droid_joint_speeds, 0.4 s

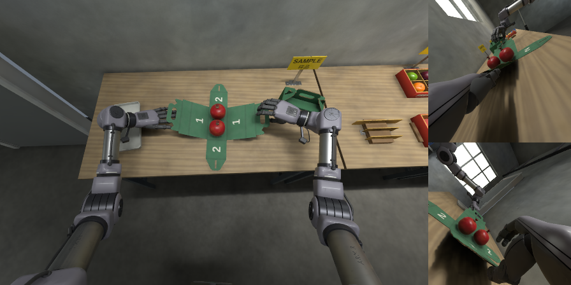R joints 28 18 72 91 -77 -86, 603 -194 91, 34 57 -75, 15 75 64, 51, tips 15 14 124, 23 79 125, 5 80 125, -14 80 122, -35 80 110. L joints 24 19 75 64 -81 -69, 560 273 8, 10 -21 -97, -41 88 -23, 29, tips 55 -104 74, 30 -144 97, 5 -154 102, -20 -145 98, -44 -122 86. Torso joints 457. Base. Head 3 69. Camera 216 3 744, 36 2 -93, 5 -100 0

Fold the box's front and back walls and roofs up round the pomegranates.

[0.03, -0.09, 0.35, -0.17, -0.13, 0.38, 0.37, 0.002, -0.014, 0.000, 0.001, 0.014, 0.000, 0.000, 0.012, 0.000, -0.001, 0.012, 0.000, -0.004, 0.012, 0.000, -0.04, -0.04, 0.33, -0.08, -0.11, 0.27, 0.70, 0.000, 0.000, 0.000, 0.000, 0.006, 0.009, 0.000, 0.000, 0.000, 0.000, 0.000, 0.000, 0.000, 0.000, 0.000, 0.000, 0.000, 0.000, 0.000, 0.00, 0.00]
